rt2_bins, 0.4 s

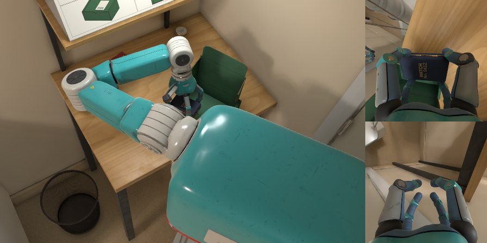R 306 -56 782, 35 65 -67, 85 9 52, 28, tips 0 -21 123, 21 0 123, 0 21 123, -21 0 123. L 280 324 967, -11 -19 -98, -64 77 -7, 79, tips 0 49 123, 46 0 123, 0 -44 123, -42 0 123. Base. Camera -366 101 2031, 47 16 -87, 42 -90 6

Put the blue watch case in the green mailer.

0 128 128 128 128 128 128 198 128 128 128 128 128 128 128 128 128 128 128 128 169 86 122 135 110 132 125 128 128 128 128 128 128 128 128 128 127 128 127 128 128 128
